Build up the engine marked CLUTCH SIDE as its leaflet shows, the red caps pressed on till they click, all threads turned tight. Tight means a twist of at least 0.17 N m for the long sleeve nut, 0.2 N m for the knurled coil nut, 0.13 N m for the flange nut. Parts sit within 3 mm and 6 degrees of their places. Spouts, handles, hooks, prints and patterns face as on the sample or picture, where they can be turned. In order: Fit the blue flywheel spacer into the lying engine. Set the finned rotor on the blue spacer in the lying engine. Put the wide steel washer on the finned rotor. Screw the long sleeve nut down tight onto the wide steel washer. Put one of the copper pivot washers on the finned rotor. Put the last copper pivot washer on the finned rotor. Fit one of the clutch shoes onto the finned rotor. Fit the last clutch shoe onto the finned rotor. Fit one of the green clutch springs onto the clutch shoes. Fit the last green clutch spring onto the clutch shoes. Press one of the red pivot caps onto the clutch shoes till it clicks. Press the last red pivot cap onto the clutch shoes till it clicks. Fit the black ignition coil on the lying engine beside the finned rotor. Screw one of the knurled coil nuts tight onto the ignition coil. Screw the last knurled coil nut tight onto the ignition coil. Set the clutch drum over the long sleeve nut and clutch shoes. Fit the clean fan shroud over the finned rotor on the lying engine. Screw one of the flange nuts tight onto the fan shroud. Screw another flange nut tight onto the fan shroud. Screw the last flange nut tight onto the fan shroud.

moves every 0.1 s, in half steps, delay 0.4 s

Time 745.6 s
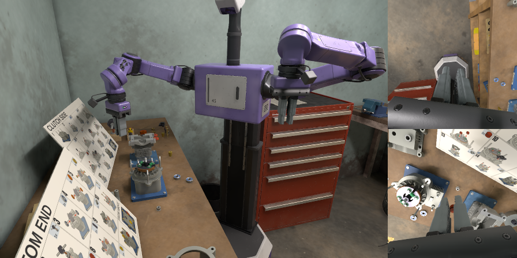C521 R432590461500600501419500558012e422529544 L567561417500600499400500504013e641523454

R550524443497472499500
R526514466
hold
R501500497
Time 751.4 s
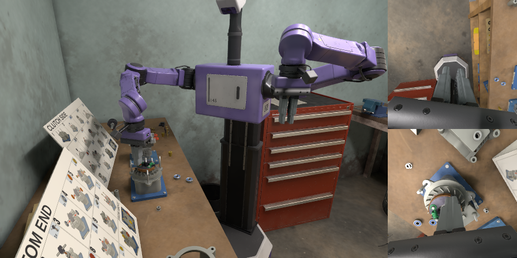C521 R449608442500600500404500528000e431538522 L568561417500600500400500504013e641523454

R501438502e505474501
R499468498
hold
R500498500
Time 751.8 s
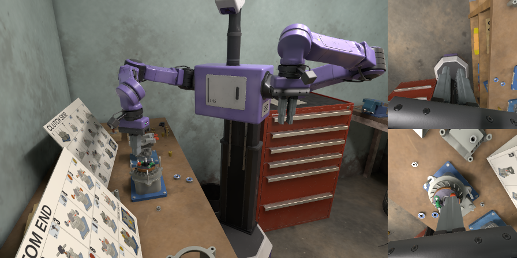C521 R449593442500600500404500528000e432532524 L567561418500600499400500504013e641523454

hold
hold
hold
B500500505
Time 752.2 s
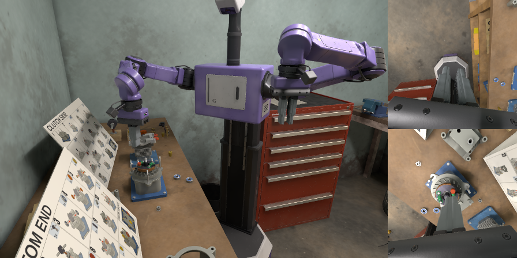C521 R449589442500600500404500528000e432531524 L567561417500600500400500504013e641523454

B500500515
B500500528
R503500498 L504500500 B500500540
B500500549
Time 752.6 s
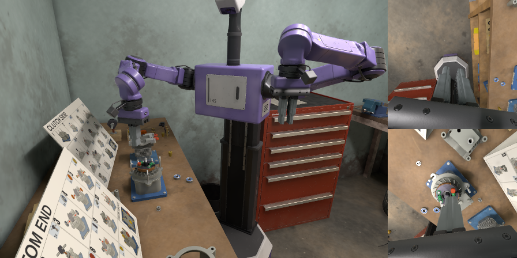C521 R449589442500600500404500528000e432530524 L567561417500600500400500504013e641523455

R505500497 B500500558
L503500501 B500500565
B500500572
B500500577
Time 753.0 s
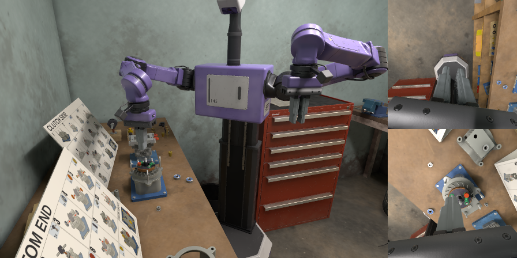C521 R461589431500600500402500518000e436531511 L581561420500600500400500493013e650523465

L502500501 B500500581
R502500501500498500500 B500500583
B500500583
B500500582
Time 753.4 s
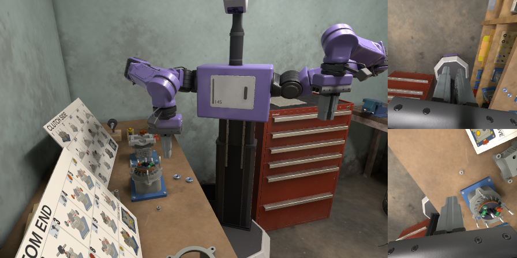C521 R487589416500600500400500498000e446531489 L607561429500600500404500473013e666523487

L498500502 B500500579
B500500574
B500500567
R498500500 B500500560
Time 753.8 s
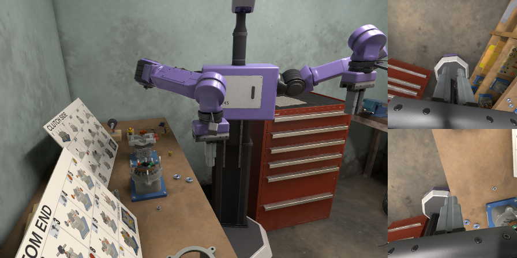C521 R521589405500600500404500473000e463531466 L634561446500600500413500451013e677524516

B500500551
R496500499 B500500541
L497500497 B500500531
R496500499 B500500520
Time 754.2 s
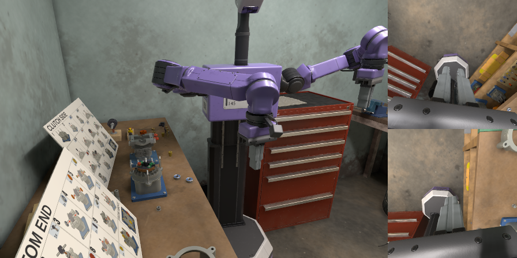C521 R550589402500600500411500455000e482531450 L653561465500600500424500435013e681524542

R496500499500502500500
B506500501
R496500499 B517500499
L499500496 B530500499
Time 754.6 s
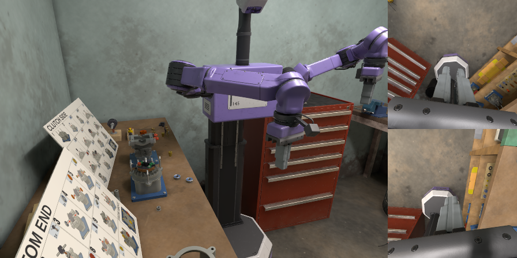C521 R565589403500600500416500446000e492531444 L661561475500600500431500428013e681523555

B541500499
B551500500
B559500500
B564500500
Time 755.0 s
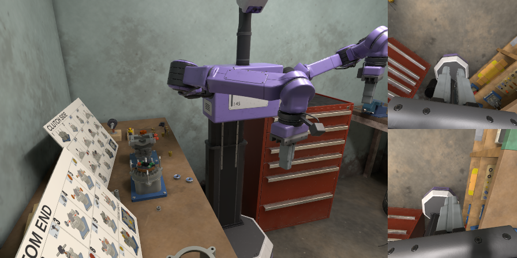C521 R565588400500600499415500447000e493530441 L662560473501600499431500428013e682523552

B567500500
B568500500
B566500500
B562500500
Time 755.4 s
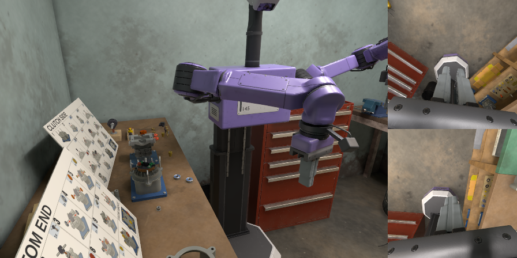C521 R573589375500600500415500447000e501530416 L670561447500600500431500428013e691523527

B555500500
B546500500
B535500500
B524500501
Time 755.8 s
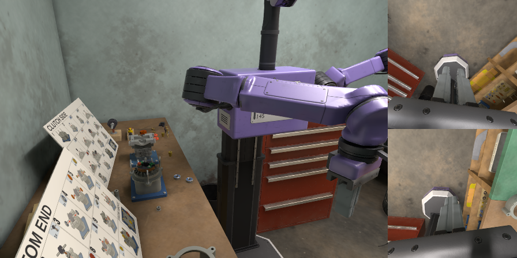C521 R582590348500600500415500447000e509530390 L679561420500600500431500428013e699523501

B512500500
B503500498
B499500492
B499500485
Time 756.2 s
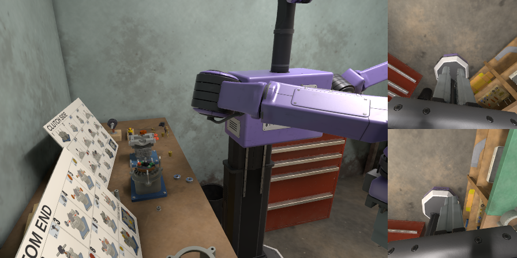C521 R587590333500600501415500447000e514530375 L683561405500600500431500428013e704523486

B500500478
L498502493 B500500472
R497502497 B500500465
B500500459
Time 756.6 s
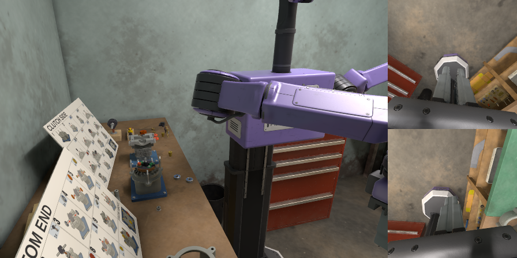C521 R584589333500600500414500448000e512530375 L682561404500600499430500429013e704523483

B500500453
L498498502 B500500447
B500500442
B500500437
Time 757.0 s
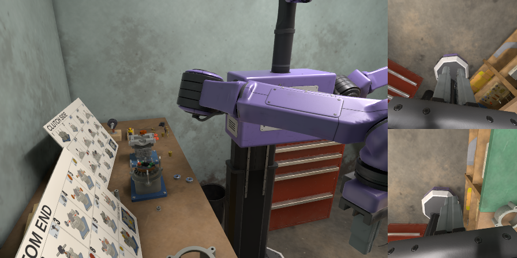C521 R570589332500600500410500457000e502530382 L674561393500600500423500436013e704523470

R498500500 B500500432
B500500428
B500500424
L498498500 B500500421
